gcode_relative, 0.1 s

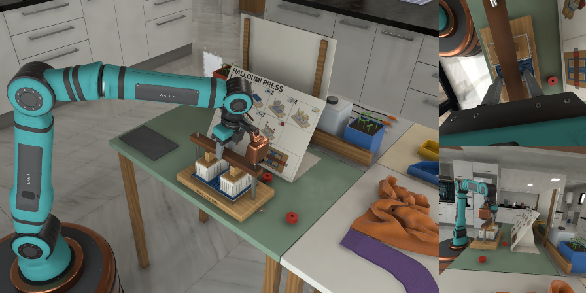R 694 -220 157, -8 19 -98, 93 37 0, 46. Camera 242 -1135 913, 35 73 -59, 90 -43 0

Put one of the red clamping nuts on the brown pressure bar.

G91 G1 X1.5 Y-3.0 Z8.2 A0.0 B-0.2 C1.3 S46.4
